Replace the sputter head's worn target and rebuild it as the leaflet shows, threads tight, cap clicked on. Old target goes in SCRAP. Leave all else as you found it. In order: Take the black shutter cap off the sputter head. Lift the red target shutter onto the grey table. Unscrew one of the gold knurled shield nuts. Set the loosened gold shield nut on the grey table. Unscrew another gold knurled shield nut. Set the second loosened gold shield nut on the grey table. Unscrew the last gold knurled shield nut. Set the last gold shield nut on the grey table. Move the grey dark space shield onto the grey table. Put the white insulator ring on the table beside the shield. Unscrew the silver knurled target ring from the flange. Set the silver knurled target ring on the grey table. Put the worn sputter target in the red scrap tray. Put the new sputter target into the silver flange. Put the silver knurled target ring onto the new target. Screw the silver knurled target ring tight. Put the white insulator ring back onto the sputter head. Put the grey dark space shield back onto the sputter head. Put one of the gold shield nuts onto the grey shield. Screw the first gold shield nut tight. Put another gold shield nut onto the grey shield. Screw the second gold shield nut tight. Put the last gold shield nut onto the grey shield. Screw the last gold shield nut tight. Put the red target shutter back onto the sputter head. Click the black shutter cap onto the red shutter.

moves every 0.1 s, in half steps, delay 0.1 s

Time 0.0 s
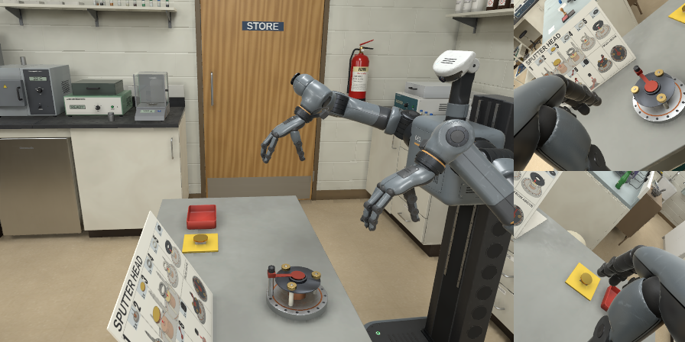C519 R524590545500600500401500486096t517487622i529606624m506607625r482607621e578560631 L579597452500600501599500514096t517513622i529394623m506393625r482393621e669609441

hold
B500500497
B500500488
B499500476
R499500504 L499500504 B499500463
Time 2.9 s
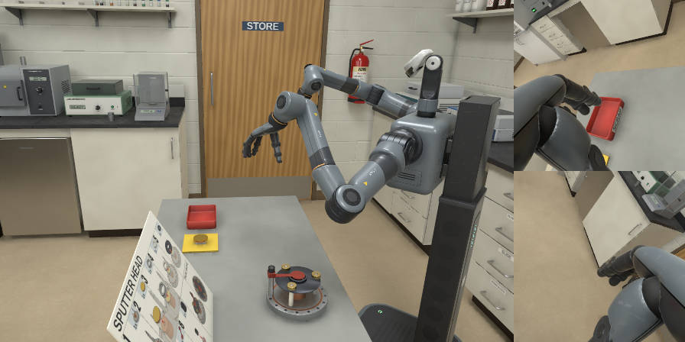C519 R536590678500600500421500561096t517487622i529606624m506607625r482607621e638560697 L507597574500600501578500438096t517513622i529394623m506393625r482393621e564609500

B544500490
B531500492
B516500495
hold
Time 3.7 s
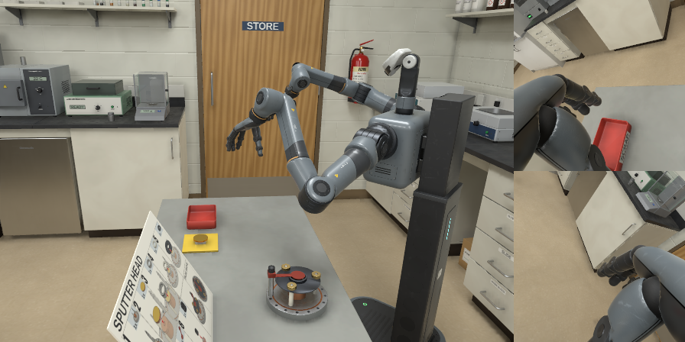C519 R526590692500600500423500564096t517487622i529606623m506607625r482607621e626560710 L494597589500600501577500436096t517513622i529394623m506393625r482393621e546609516

hold
hold
hold
hold
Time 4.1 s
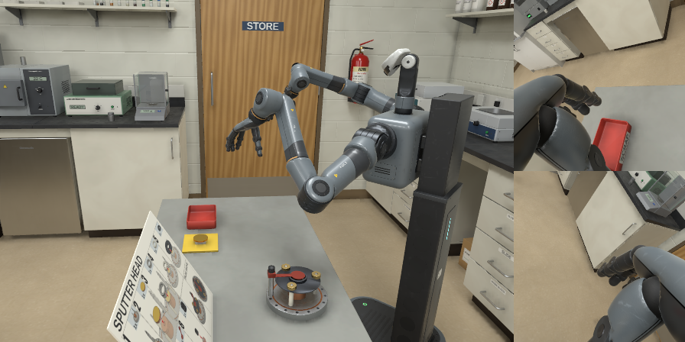C519 R526590692500600500423500564096t517487622i529606623m506607625r482607621e626560710 L493597589500600501577500436096t517513622i529394623m506393625r482393621e546609516

hold
B501500503
B502500511
B504500524
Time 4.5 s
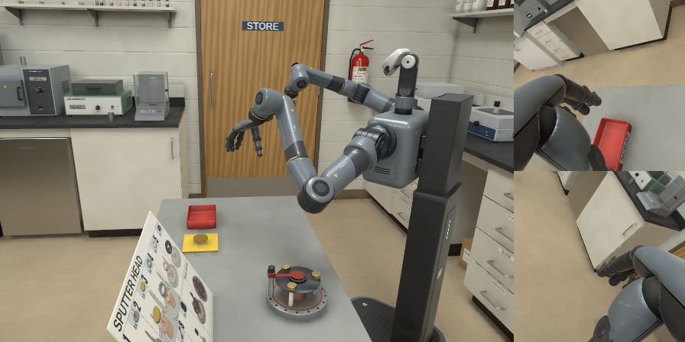C519 R525590692500600500423500563096t517487622i529606623m506607625r482607621e626560710 L493597588500600501577500436096t517513622i529394623m506393625r482393621e546609516

R499500498 L499500498 B506500536
B508500546
R497500497 L499502496 B510501555
R499500498 B511501563
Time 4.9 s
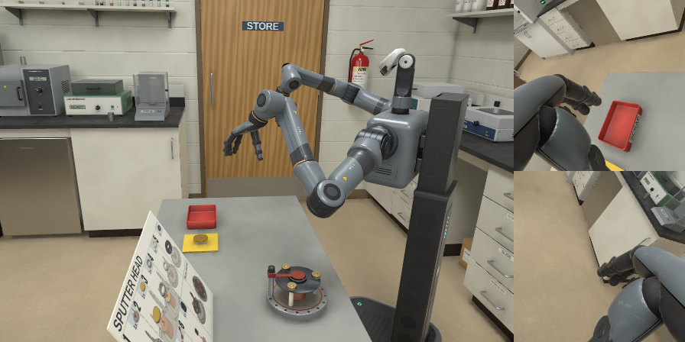C519 R510590676500600500415500552096t517487622i529606623m506607625r482607621e607560708 L493597570500600501585500447096t517513622i529394623m506393625r482393621e555609505

R499500498 L501500498 B512501569
B513501573
B514501577
B515501578
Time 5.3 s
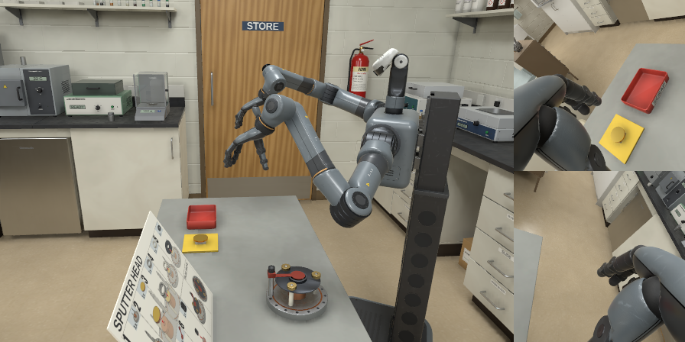C519 R492590652500600500406500535096t517487622i529606623m506607625r482607621e585560703 L496597544500600501593500464096t517513622i529394623m506393625r482393621e567609494

B515501578
B514501577
B513501574
R502498499 B512501568
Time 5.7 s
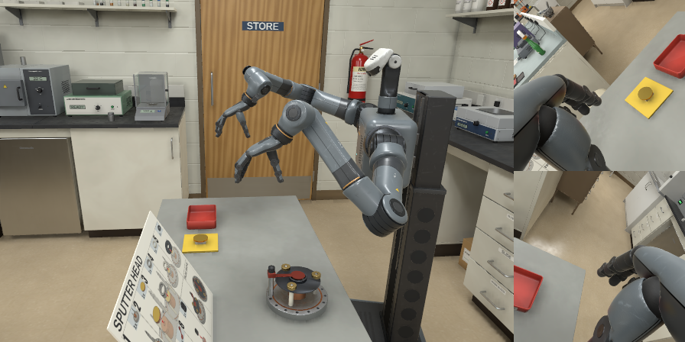C519 R477590618500600500401500512096t517487622i529606623m506607625r482607621e556560690 L506597514500600501599500487096t517513622i529394623m506393625r482393621e587609482

B511501560
B510501552
R501500504 B508501543
B506500533
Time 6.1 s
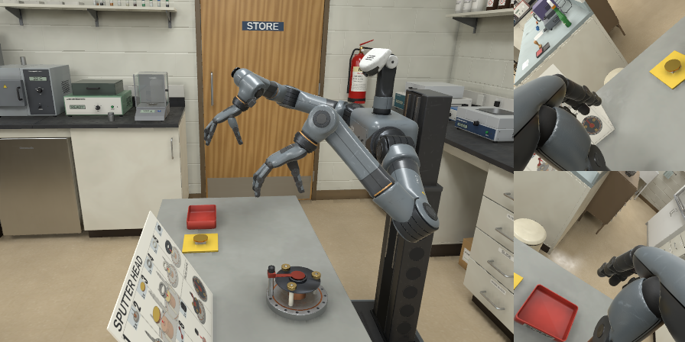C519 R472590591500600501400500495096t517487622i529606623m506607625r482607621e536560674 L518597493500600501600500504096t517513622i529394623m506393625r482393621e605609476

L499498502 B504500521
R501498502 L499498504 B502500510
R500500506
hold
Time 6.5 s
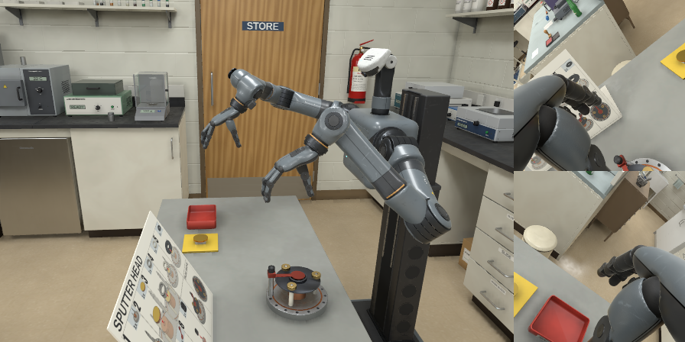C519 R471590583500600501401500489096t517487622i529606623m506607625r482607621e529560667 L523597488500600501599500510096t517513622i529394623m506393625r482393621e612609474

hold
R501498498 L500500500
hold
hold
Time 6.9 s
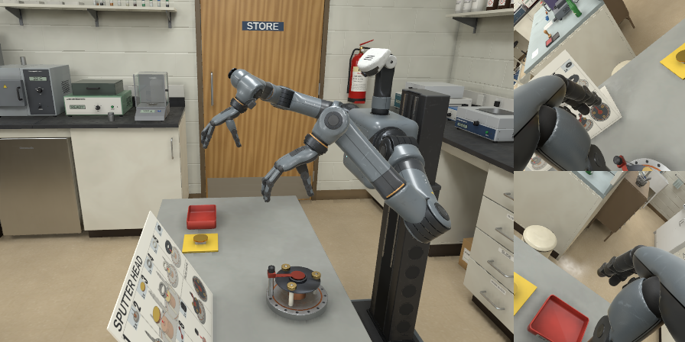C519 R471590583500600500401500489096t517487622i529606623m506607625r482607621e529560668 L522597488500600501600500510096t517513622i529394623m506393625r482393621e612609474

hold
R500502500 L500502500
R500512500e500514500 L500512500e500514500
R500528500e500528500 L500528500e500528500
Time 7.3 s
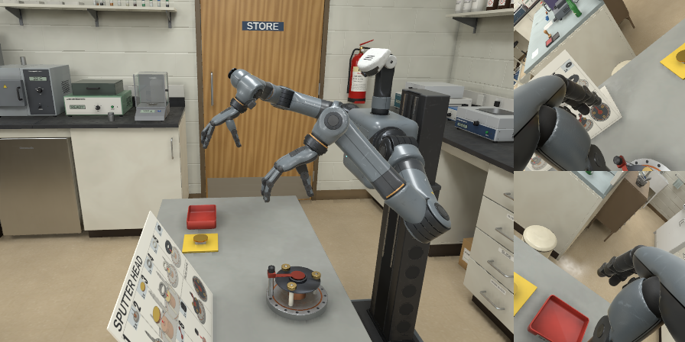C519 R471590583500600500401500489096t517487622i529606623m506607625r482607621e529560668 L522597488500600501600500510096t517513622i529394623m506393625r482393621e612609474

R500536500e500536500 L500536500e500536500
R500532500e500532500 L500532500e498532499
R500518500e500520500 L502518501e498520499
hold
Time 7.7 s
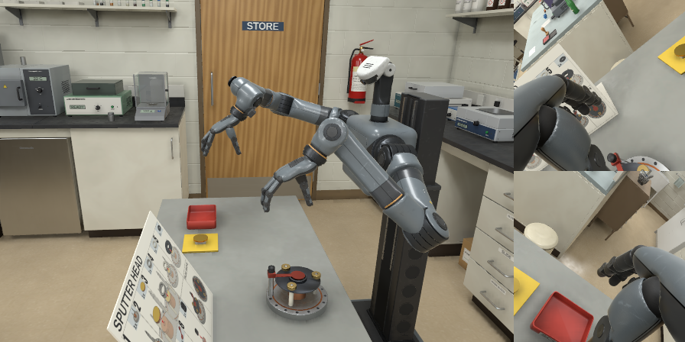C519 R471598583500600500401500489096t517487622i529606623m506607625r482607621e529567668 L522605488500600501600500510096t517513622i529394623m506393625r482393621e612616475

R502498501
hold
hold
hold
hold
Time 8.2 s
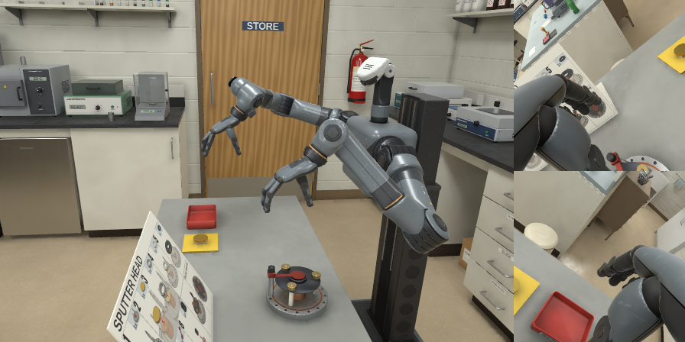C519 R471598583500600500401500489096t517487622i529606623m506607625r482607621e529567668 L523605488500600501600500510096t517513622i529394623m506393625r482393621e612617475

Lr501513502
Lr504545493
Lr505561469
Lr503549451
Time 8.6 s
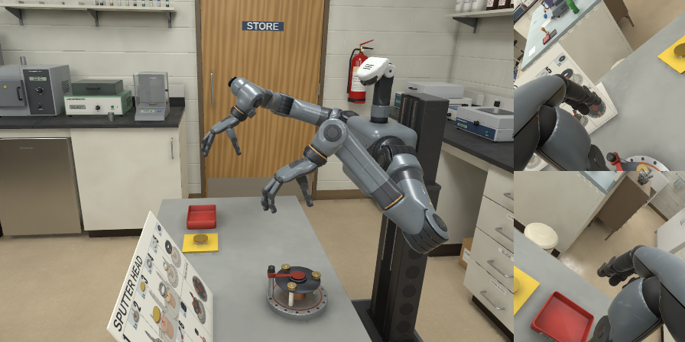C519 R471598583500600500401500489096t517487622i529606623m506607625r482607621e529567668 L523605488500600501600500510096t517513622i529394623m506393625r485424620e612617475

Lr501523455
Lr500505475
hold
Lr500500497
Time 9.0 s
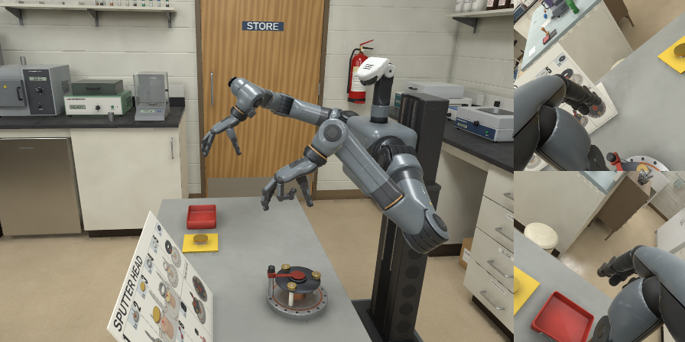C519 R471598583500600500401500489096t517487622i529606623m506607625r482607621e529567668 L523605488500600501600500510096t517513622i529394623m506393625r487460569e612617475

L498500501r500500498
L492498500499500502500
L484498498499498504500
L474498497500498508500e499492498
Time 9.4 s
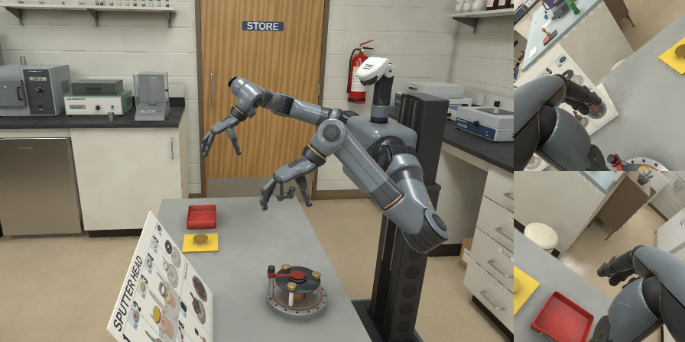C519 R471598583500600500401500489096t517487622i529606623m506607625r482607621e529567668 L521604488499600500599501510096t517513622i529394623m506393625r487460567e611616474

L464496496499498512500e499490496
L456496494498498514500e495490497
L448496492498496516500e493488496
L439496488497496520500e493486496
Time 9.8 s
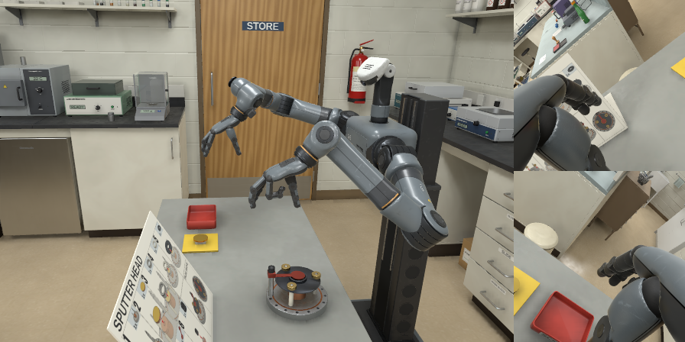C519 R471597583500600500401500489096t517487622i529606623m506607625r482607621e529567668 L513604487491600500599509512096t517513622i529394623m506393625r487460567e610614474

L433494486494498523500e495484495
L429494485491498527500e495482495
L426494484490498528500e493480494
L422494481488502530500e489478495
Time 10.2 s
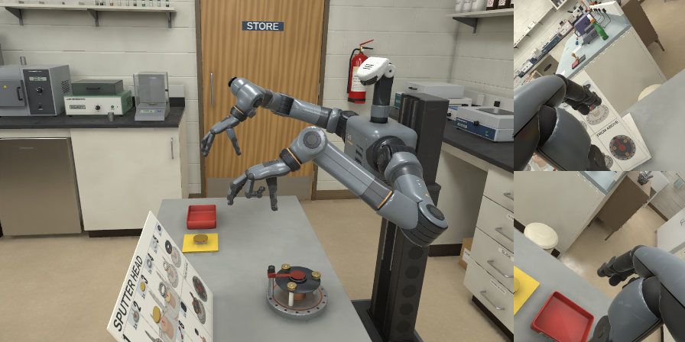C519 R471598583500600500401500489096t517487622i529606623m506607625r482607621e529567668 L497603484474596494596526513096t517513622i529394623m506393625r487460567e609610472

L423494479483504531500e491476495
L427494480482506530500e495474495
L430496481479510532500e495474495
L436500485475516531500e497472495
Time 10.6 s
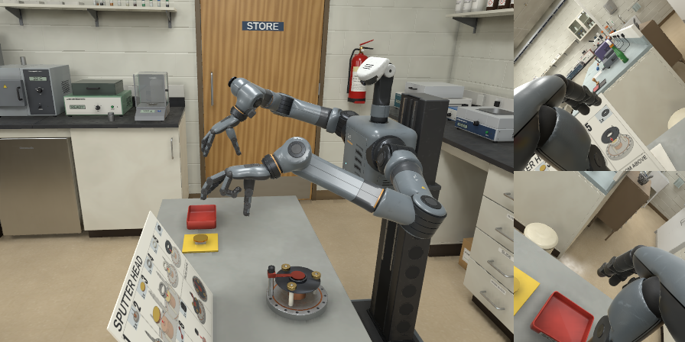C519 R471598583500600500401500489096t517487622i529606623m506607625r482607621e529567668 L480601479455588484588547505096t517513622i529394623m506393625r487460567e606604471

L443504489472520528500e499470496
L453512491470524525500e497472497
L464522495468530520500e497470497
L478532498467536514500e501468498
